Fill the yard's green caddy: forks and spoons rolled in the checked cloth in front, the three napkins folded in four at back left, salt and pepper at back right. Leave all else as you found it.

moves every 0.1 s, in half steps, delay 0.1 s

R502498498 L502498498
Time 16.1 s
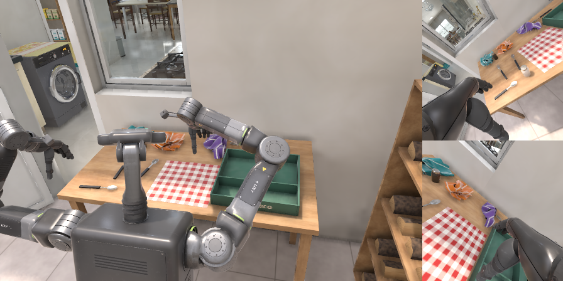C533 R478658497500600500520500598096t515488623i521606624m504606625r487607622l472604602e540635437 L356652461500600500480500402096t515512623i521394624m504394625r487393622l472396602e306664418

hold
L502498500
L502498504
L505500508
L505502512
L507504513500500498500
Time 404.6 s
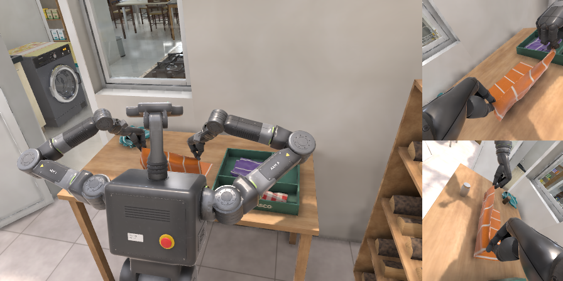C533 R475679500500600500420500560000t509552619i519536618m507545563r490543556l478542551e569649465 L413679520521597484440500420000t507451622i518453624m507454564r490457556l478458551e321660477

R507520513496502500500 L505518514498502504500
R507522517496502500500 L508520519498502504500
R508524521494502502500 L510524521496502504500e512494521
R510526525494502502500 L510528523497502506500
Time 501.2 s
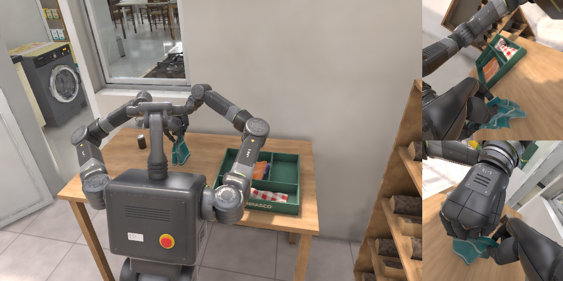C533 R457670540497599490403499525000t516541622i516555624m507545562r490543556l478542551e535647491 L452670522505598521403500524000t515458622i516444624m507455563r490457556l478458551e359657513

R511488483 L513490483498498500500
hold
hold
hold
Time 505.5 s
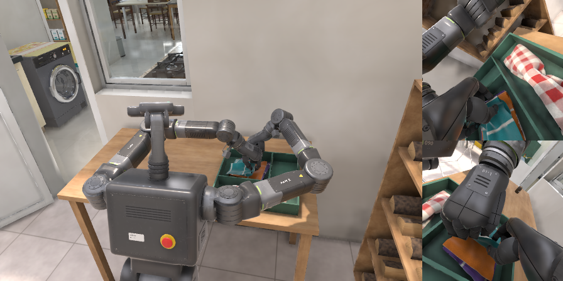C533 R538697518497599490403500523000t516541622i516555624m507545562r490543556l478542551e580667448 L533697500505598520403500524000t515458622i516444624m507455563r490457556l478458551e431650512

R506512498 L506512498
hold
hold
hold
R498498498
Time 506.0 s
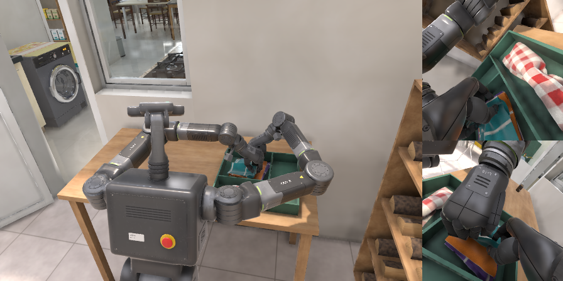C533 R539699518497599490403500523000t516541622i516555624m507545562r490543556l478542551e580668447 L535700500505598520403500524000t515458622i516444624m507455563r490457556l478458551e432652512

hold
R494498499 L494498499
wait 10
Lt502486495
Rt501508497i502491497m500500502r500499502l500499501 Lt501492497i502509496m500500502r500501502l500501501
Rt500497500i500502500m500499507r500497504l501499503 L496498500t500504501i500499500m500500504r501504504l501502505
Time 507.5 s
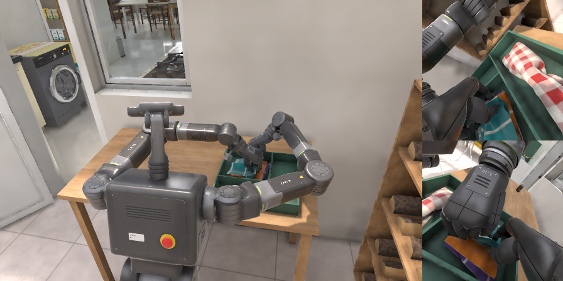C533 R539700518497599490403500523000t516541622i516555624m507545563r490543556l478542551e580668447 L534700500505598520403500524000t515458623i516444624m507455563r490457556l478458551e432652512

Rt499489502i499509502m500500507r500498508l501497506 Lt500512502i499492501m500501510r500502508
R496498500t499487502i498511502m499499509r500499505l501498507 Lt499514502i498491502r500501507l501501506
Rr500500503 Li499492501l500501504
Rt500496501i499503500r500500502 Lt500504500m499500502r500500502
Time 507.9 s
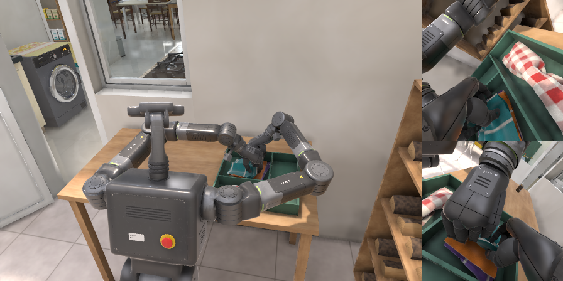C533 R539700518497599490403500523010t515529624i515565626m506543573r490541563l479539558e580668448 L534700500505598520403500524010t515471625i515435626m507457573r490460565l479461558e432653512

Rt500499500r500500502l500500501 Li500499500m499500501r500500502
Rr500500502 Lr500500501l500500501
Rr500500502 Lm500500501
hold
L496496498
R496496498 Li500501500
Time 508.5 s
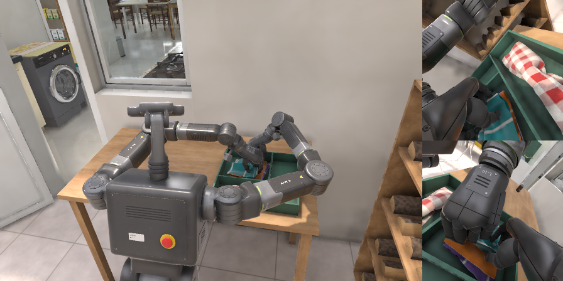C533 R539700518497599490403500523011t515528624i515565625m506543574r490540566l478539559e580668448 L534700500505598520403500524011t515472624i515434626m506457574r490460566l478461560e432653512

hold
hold
R502492498 L502492498
R508484497 L508486495
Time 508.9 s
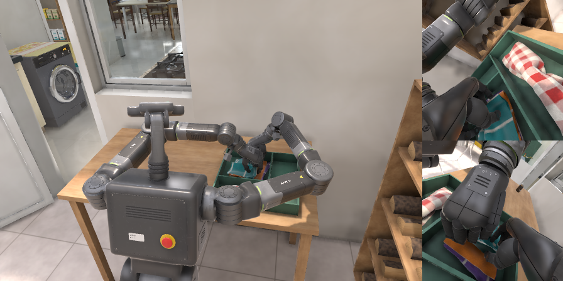C533 R538699518497599490403500523011t515528624i515565625m506543574r490541566l478539559e580668448 L534700500505598520403500524011t515472624i515435626m506457574r490460566l478461560e431652512

R514478495 L514478495
R516474495 L515476493
R516476495 L514476495
R512478495 L512476497
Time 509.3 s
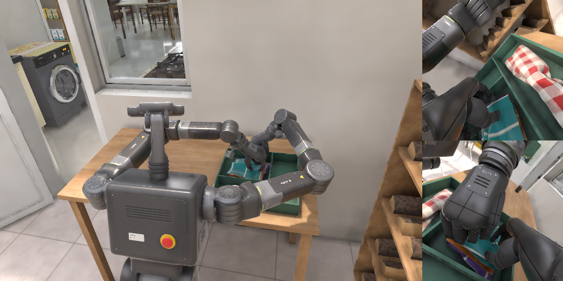C533 R542695518497599490403500524011t515528624i515565625m506543574r490541566l478539559e580667447 L537696499505598520403500524011t515472624i515435626m506457574r490460566l478461560e435651510

R508480495500500500500 L506470498
R504478498 L498462498502498500500e503476492
R500474498 L486450501504498498500
R500470496 L476442506506496498500e480454498
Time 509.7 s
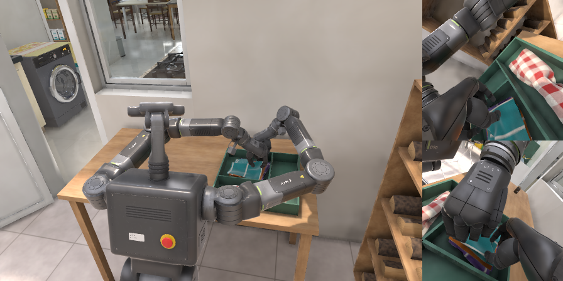C533 R543692517497599490403499524011t515528624i515565625m506543574r490541566l478539559e580666447 L537689499505598522403500523011t515472624i515435626m506457574r490460566l478461560e435647509

R502466496e498484504 L461440509506496498500e464442501
R506464496 L447440513508496497500e452442504
R507460493500502500500 L433446518508496497500e437458513
R509458491500508500500 L421452521508496497500e429472520
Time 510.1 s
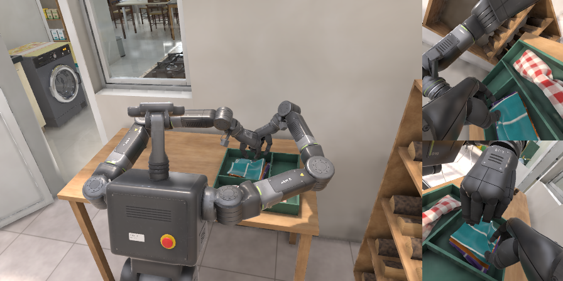C533 R544686517497599490403499524011t515528624i515565625m506543574r490541566l478539559e580664448 L530679502506596526402501521011t515472624i515435626m506457574r490460566l478461560e428638509

R513458489502520498500 L414460525508496497500e421478519
R517456487504530498500 L408464526508496497500e411480518
R521458482504536496500 L404470526508496497500e409482514
R523458482504538496500 L404476526508496497500
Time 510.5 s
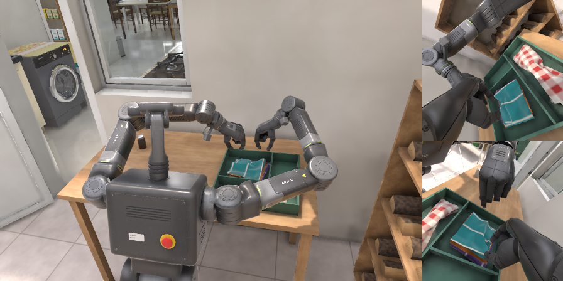C533 R547678515497600492407500537011t515528624i515565625m506543574r490541566l478539559e581661444 L514672507508595531402502518011t515472624i515435626m506457574r490460566l478461560e413633513

R525462482504538496500 L404482526508494499500
R527466482506536498500 L406486526506496499500e415516511
R528468480506536498500 L410488528506496499500
R528470480504536498500 L416490525506496498500
